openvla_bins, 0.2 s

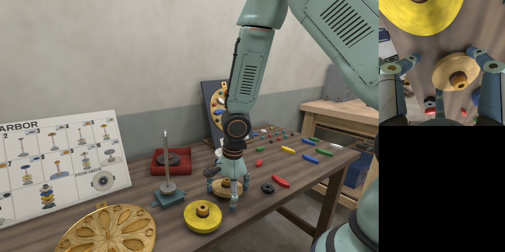R 131 222 616, 2 92 40, 1 -40 92, 106, tips 0 -55 149, 59 26 148, -59 25 147. Base. Camera 440, -1 -94 -33

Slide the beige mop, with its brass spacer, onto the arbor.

128 115 124 139 128 127 165 128 128 128 128 128 128 128 128 128 128 128 128
